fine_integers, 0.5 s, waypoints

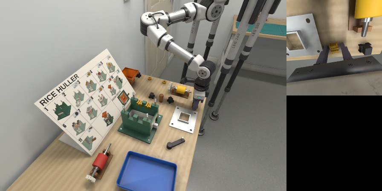R 543 231 16, 0 0 -100, -82 -57 0, 39. Base. Camera 1088 495 614, -43 -58 -69, -79 62 -2
54277,23071,1569,-27823,14535,64,3914,0,0,0

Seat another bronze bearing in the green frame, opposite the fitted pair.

54320,23046,2530,-27810,14501,23,14,4,-10,0
